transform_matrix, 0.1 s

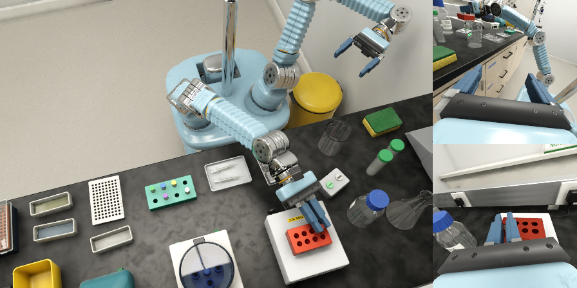R 747 -12 1037, 94 26 -21, 27 -96 0, 11. L 272 312 974, 41 -89 -20, -91 -41 0, 94. Camera 907 -319 1912, -44 13 -89, 28 96 0
right matrix: 0.202 0.268 0.942 0.747 0.058 -0.964 0.261 -0.012 0.978 0.002 -0.210 1.037; gripper: 0.011
left matrix: 0.084 -0.910 0.406 0.272 -0.182 -0.414 -0.892 0.312 0.980 0.001 -0.201 0.974; gripper: 0.094

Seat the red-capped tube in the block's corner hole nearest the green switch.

right matrix: 0.203 0.267 0.942 0.747 0.059 -0.964 0.261 -0.012 0.978 0.002 -0.211 1.031; gripper: 0.009
left matrix: 0.083 -0.910 0.407 0.272 -0.183 -0.415 -0.891 0.312 0.980 0.000 -0.201 0.974
